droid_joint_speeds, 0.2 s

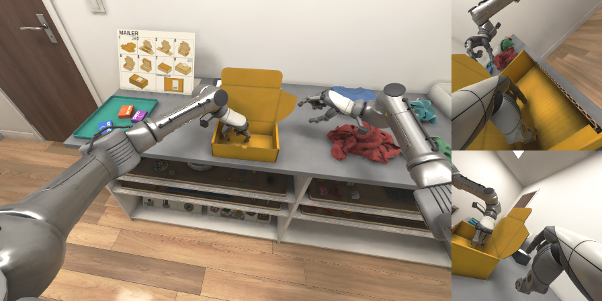R joints 51 35 -16 57 114 -61 -69, 815 -199 132, 29 62 -72, 33 65 69, 38, tips 12 14 134, 16 89 135, 7 47 80, -11 44 71. L joints 58 28 -47 70 83 -64 -52, 746 58 19, 15 -2 -99, -3 100 -2, 35, tips 13 -16 133, 16 -87 135, 7 -47 80, -11 -44 71. Torso joints 670. Base. Head 9 46. Camera 131 10 590, 69 10 -72, 15 -99 0

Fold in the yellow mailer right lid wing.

[0.03, -0.01, 0.00, -0.05, 0.00, -0.01, -0.02, 0.62, 0.000, 0.000, 0.000, 0.000, 0.000, 0.000, 0.000, 0.000, 0.000, 0.000, 0.000, 0.000, 0.00, 0.00, 0.00, 0.01, 0.00, 0.00, 0.01, 0.66, 0.000, 0.000, 0.000, 0.000, 0.000, 0.000, 0.000, 0.000, 0.000, 0.000, 0.000, 0.000, 0.000, 0.000, 0.000, 0.00, 0.00, 0.00]
